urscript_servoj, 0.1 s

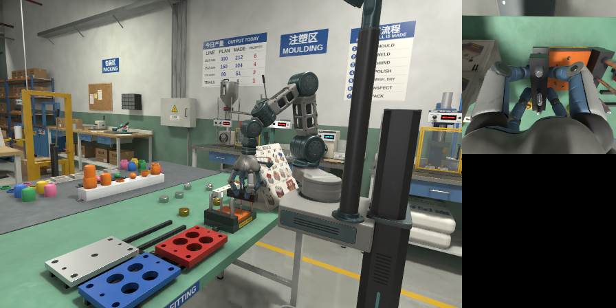R joints 52 -104 3 134 1 41 6, 338 86 904, 4 1 -100, 70 71 3, 44, tips 0 -31 156, 32 0 157, 0 31 157, -32 0 157. Torso joints 578. Base. Camera -150 972 1207, 53 -83 -15, -84 -54 5
servoj([0.9041, -1.8194, 0.0485, 2.3439, 0.0260, 0.7161, 0.1043])
rq_move(186)
set_thumb([0.000, -0.031, 0.156])
set_index([0.032, 0.000, 0.157])
set_middle([0.000, 0.031, 0.157])
set_ring([-0.032, 0.000, 0.157])
set_torso([0.578])
set_base([0.000, 0.000, 0.0000])

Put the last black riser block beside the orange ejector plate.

servoj([0.8959, -1.8130, 0.1174, 2.3754, 0.0252, 0.6131, 0.1090])
rq_move(209)
set_thumb([0.000, -0.011, 0.148])
set_index([0.000, -0.003, 0.141])
set_middle([0.000, 0.000, 0.141])
set_ring([-0.001, -0.003, 0.142])
set_base([0.000, 0.000, -0.0004])
